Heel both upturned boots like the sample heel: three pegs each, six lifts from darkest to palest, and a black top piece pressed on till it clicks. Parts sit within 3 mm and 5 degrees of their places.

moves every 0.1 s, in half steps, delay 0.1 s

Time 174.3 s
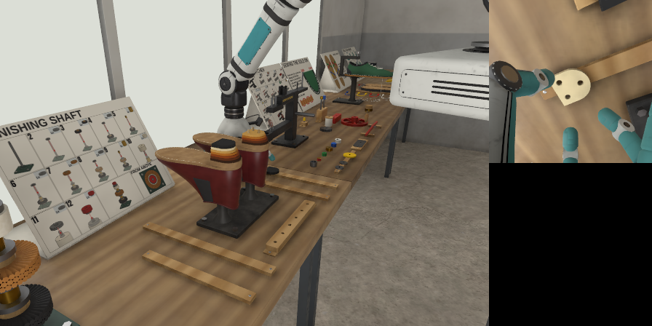C522 R495602503500600500469500405064t500461647i612464629m523532647r476533647l387463629e552466459

Rr500499500
hold
hold
R501516499t500503500m498498500r501499500
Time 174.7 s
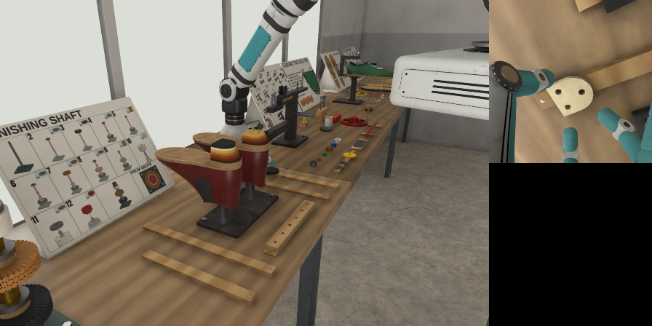C522 R496606503500600500469500405063t500461647i612464629m523532647r477532647l387463629e552469460

R501532499t500506500m496495500r503496500
R501524499t500509500m495493500r505493500
Rt500510500m494491500r507491500
Rt500511500m493491500r507491500
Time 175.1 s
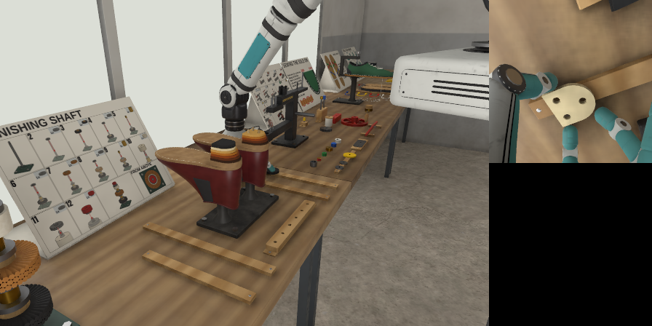C522 R495610503500600500469500405056t500465647i612464629m521529647r478530647l387463629e551473460

Rt500502499m499498499r501499499
Rt500505497i499500501m498496497r502497497l502501502
R503496500t500509495i495501504m496494496r504494496l505502504
R503476500t500511495i494502505m495493496r505493496l506502505
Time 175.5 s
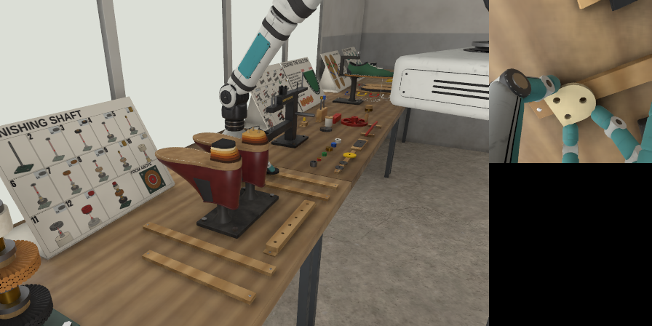C522 R495610503500600500469500405047t500469648i612464629m518525647r481526647l388464629e551473460

R503452500i494502505r504493497l506502505
R503424500t500509496i494502505l506502505
R503406500i494502505m496492497l506502505
R503394500i494502504l506502504
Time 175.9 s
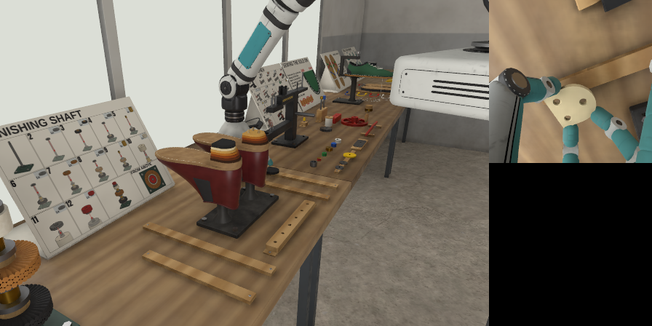C522 R495601503500600500469500405045t500470647i605466635m517525647r482526646l395466635e552465459

R501392499499502499500i494502504l506502504
R497386494i493502504m497493498l507502504
R498384489500500500500i493502504m498495498r504497498l507502504
R506390486t500511496i493502504r503495498l507502504
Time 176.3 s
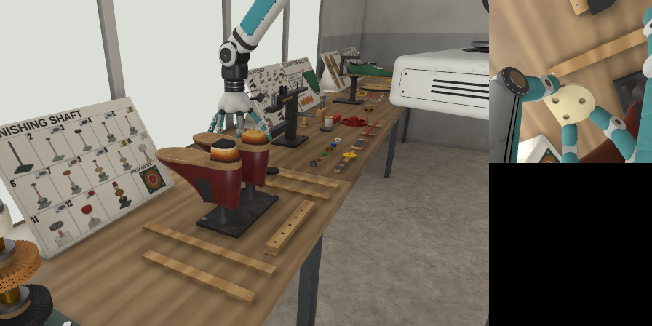C522 R496578504500600500468500405045t500469647i598468640m517524646r482524646l402468640e557448456

R511400479500502500500i493502503l506502503
R521426452m497493497r503493497
R532456422499502499500
R538484404
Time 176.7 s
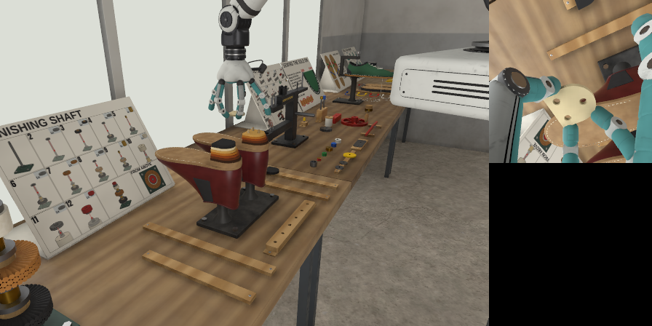C522 R497558497499600500467500406045t500470647i589471645m518525647r482525647l410471644e563432449

R538502401500502500500
R536508403
R536508408
R531506429499502499500
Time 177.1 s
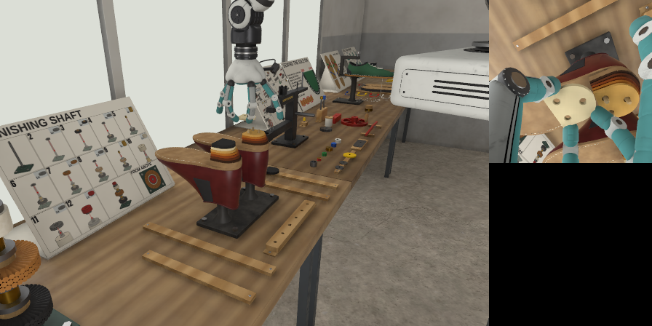C522 R505557476499600501466501406045t500470647i589471645m518525647r482525646l410471645e567422438

R522504453
R511502477
hold
hold
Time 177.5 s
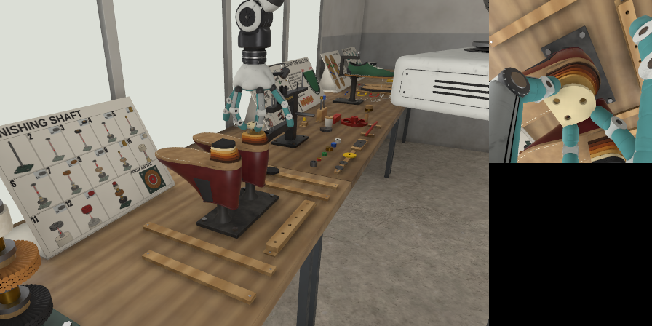C522 R509558465500600501465501406045t500470647i589471645m518525647r482525646l410471645e568418433

Rr502493497
hold
R503504500500504500500
R500512500500508500500
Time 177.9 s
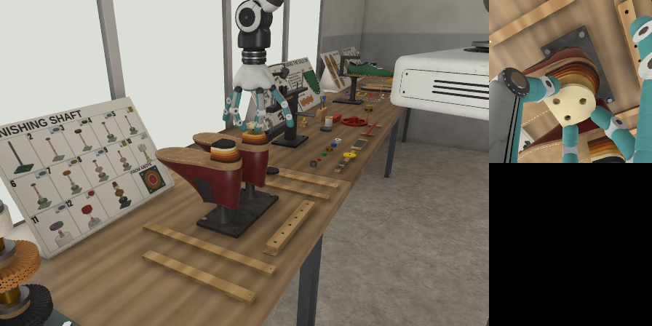C522 R509558465500600500465500406045t500470647i589471645m518525647r482525646l410471645e568418433

R500514500503504500500
R503512500
R507506499500498500500
hold
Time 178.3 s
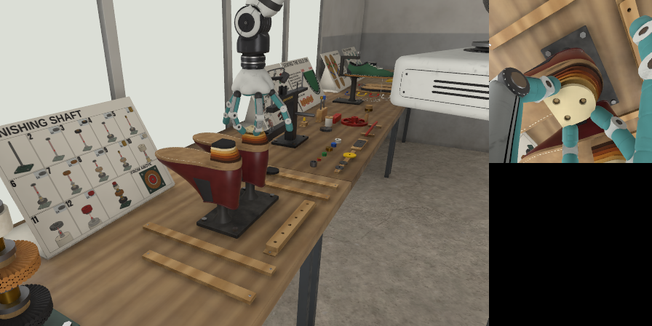C522 R509561465500600502462502407045t500470647i589471645m518525647r481525646l410471645e566420434

R503498500
hold
Rt500508497m498494498r501494499
Rt500503499m499498499r500498499
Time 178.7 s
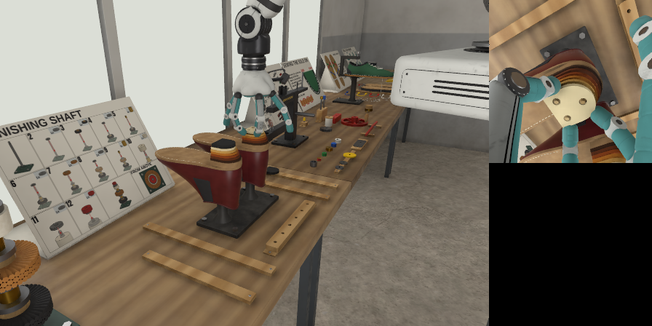C522 R509562465501600501463501407045t500470647i589471645m518525647r481525646l410471645e566420434

R503500500t500499500m500501500r500501500
hold
Rt500499500m501500500r500501500
Rm501501500r499501500
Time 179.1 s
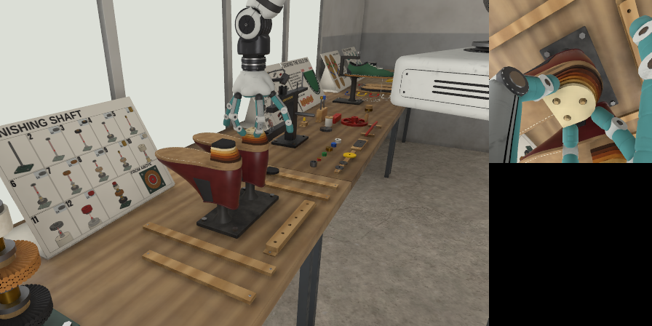C522 R509562465501600501463501407048t500468647i589471645m518526647r481526646l410471645e566420434

R503494500t500497500i503499499m503503500r498502500l497499499
R504478502499500501500t500493500i510497495m505506500r496505500l490497495
R508462509i513496493m504504500l487496492
R518466541i513496492r498503500l487496492
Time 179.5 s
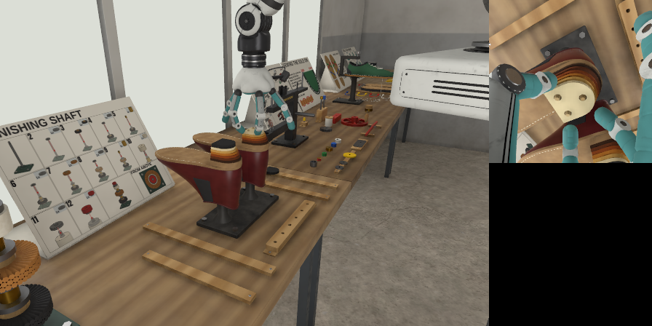C522 R509559465500600500463500407058t500463647i595469642m522530647r478530646l404469642e567419434

R526480574i512496492l488496491
R532492592499498501500i510497492l491497492
R533500597i507498494
R534502598i503499497
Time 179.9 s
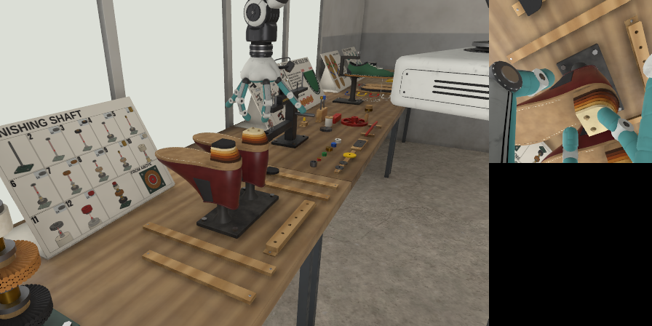C522 R514555481499600500464499407062t500461647i609464633m523531647r477531646l392465634e572418439

R535504595501498499500i502499498
R535508595l496499497
R533518591i504499496
R527544575
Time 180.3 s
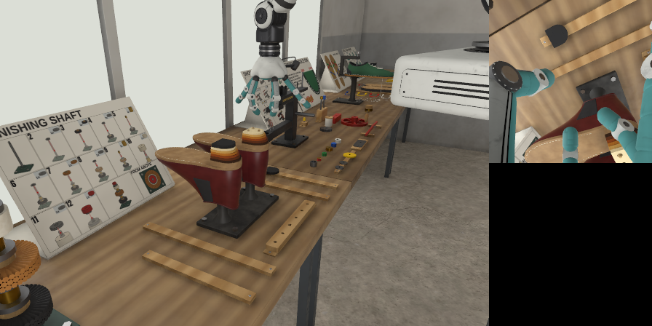C522 R522557502500600499465499406062t500461647i609464633m523531647r477531647l391465633e574423450

R520572552l497499497
R510590526
R504598507
R501600499
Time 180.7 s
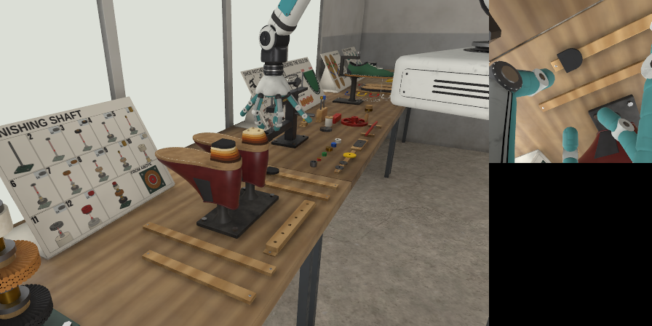C522 R525574512500600499465499406062t500461647i609465633m523531647r477531647l388464630e572434460

R503600497
R503596497
R501590499
R501570499501498501500
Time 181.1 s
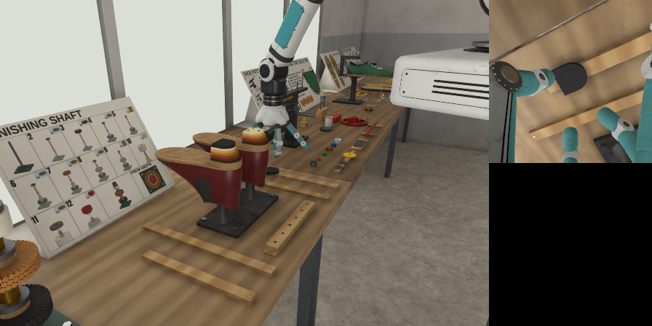C522 R525596512500600500465500406062t500461647i609465633m523531647r477531647l387464629e566449466

R501546499
R503520500
hold
hold
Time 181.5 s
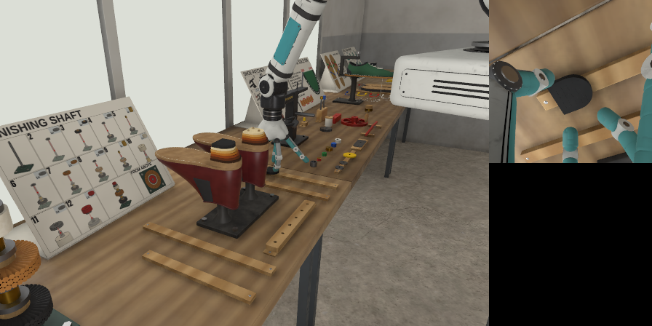C522 R525605512500600500465500406062t500461647i609465633m523531647r477531647l387464629e564458469

hold
R501518499t500503500m498499500r501499500
R501534499t500507500m496496500r503496500
R501524499t500509500m494493500r505493500
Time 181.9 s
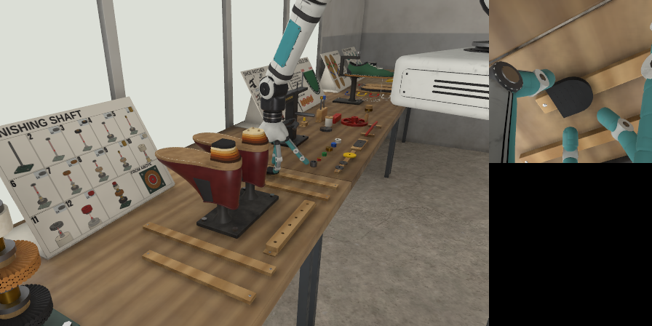C522 R525608512500600500465500406060t500462647i609465633m522531647r477531646l387464629e563459469

R500504500t500510500m494491500r506492500
R501498499t500511500m493491500r507491500
Rt500502499m499498499r502498500
Rt500506496i503499497m498496497r501498498l502500501
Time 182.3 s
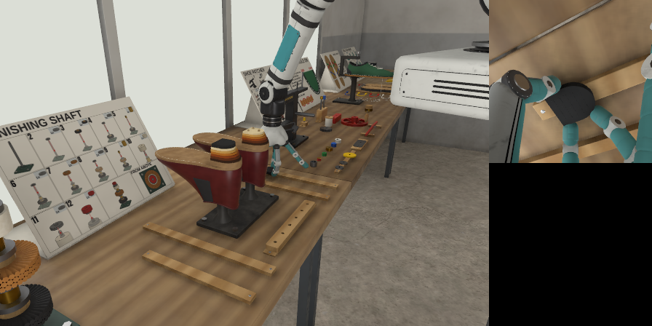C522 R525610512500600500465500406045t500470649i609465633m517525648r482525648l387464629e563462470

R503496500t500509495i500500499m496494496r503495496l506501505
R503478500t500511495i497501503m495493496r504493496l506502505
R503454500i495502504l506502505
R503426500i495501504l506502505
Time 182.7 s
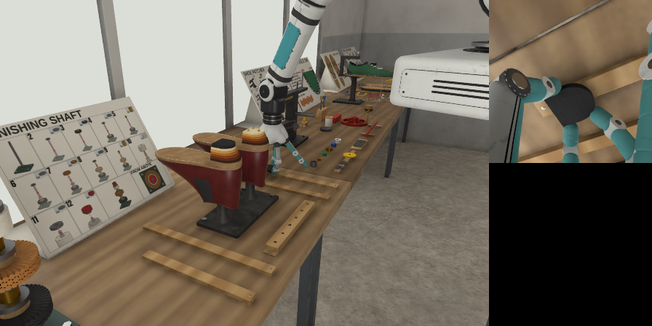C522 R525607512500600500465500406044t500471647i606466636m517525647r482525646l393465634e563460469

R503408500i496501503m497493497l506502505
R503398500i496501503l506502504
R501394499m497492497l506502504
R500394500l506502504
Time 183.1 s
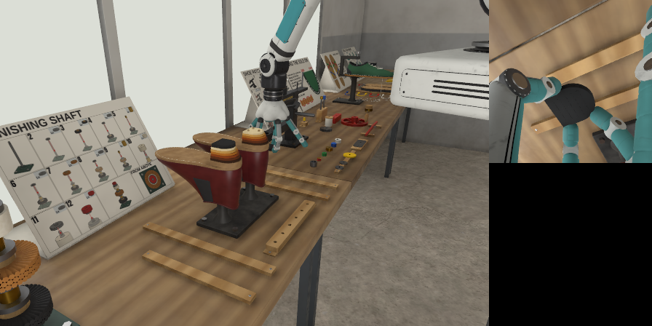C522 R525587512499600500465500406044t500471647i601467639m517525646r482525646l400467639e567446465

R501394499l507502504
R502396493
R498400483
R488418457r503493497l504501502
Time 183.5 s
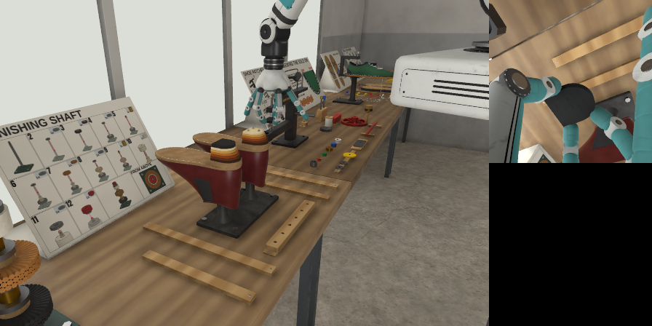C522 R524564511499600500465500406044t500471647i600468640m517524646r482525646l407470643e573431458

R478444428
R472474409
R471496402
R471506402
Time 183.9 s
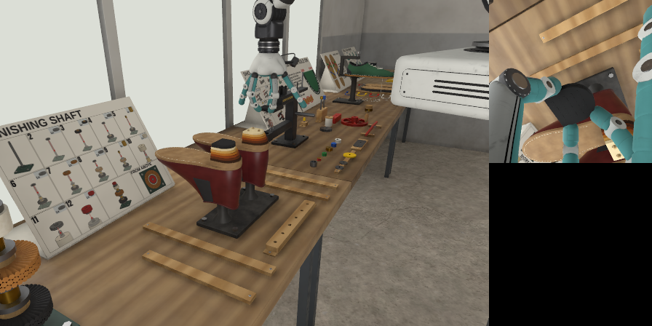C522 R519554495500600501465500406044t500471647i600468640m517524646r482525646l410470645e575421447

R471508402
R472508404
R474506411
R481504431
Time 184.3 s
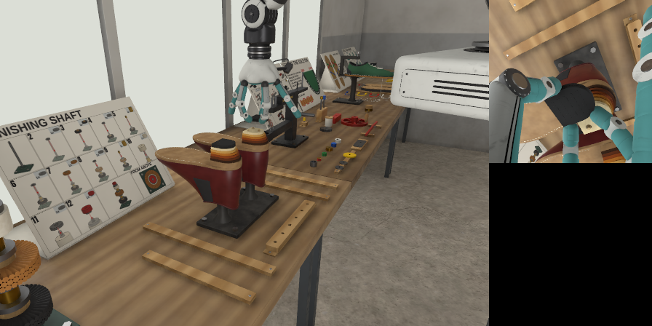C522 R512556473500600501465501406044t500471647i600468640m517524646r482525646l410470645e571418438

R488502454
R496500477
hold
hold
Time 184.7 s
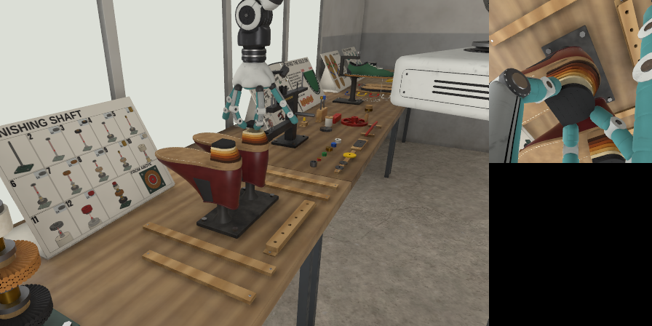C522 R509557465500600500465500406044t500471647i600468640m517524646r482525646l410470645e569418433

R503498500
R503500500500502500500t500512495i501500499m495491496r504491497
R503506500500504500500t500519491m491485493r508486494l498500499
R503512500501506501500t500524487m489482490r510482490l499500499
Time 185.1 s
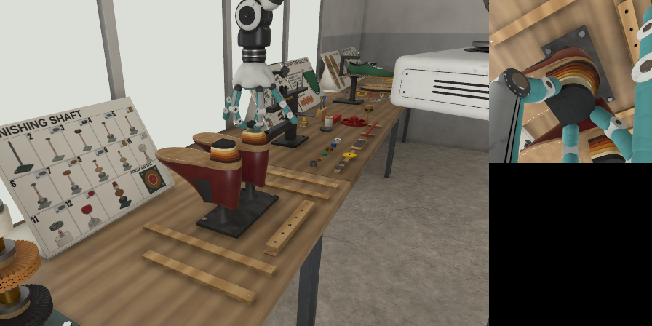C522 R509558465500600500464500407044t500471647i599468641m517524646r482525646l410470645e569418433

R503514500
R504512499501502499500t500524487i503499498r510482491l501500500
R503508500
R503510500500500500500
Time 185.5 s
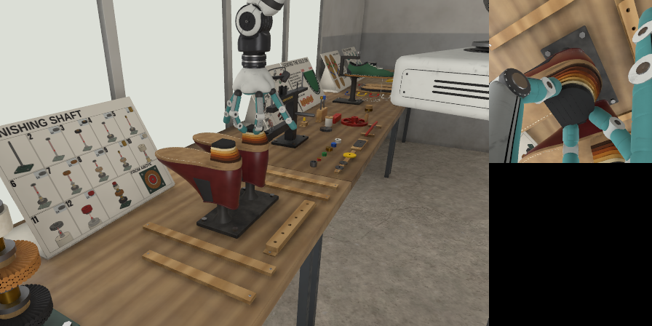C522 R509560465500600501462501408042t500471646i597469642m516524646r483524646l410470644e567419434

R503514500
R503516500
hold
Rm489483491r511484491l501501501
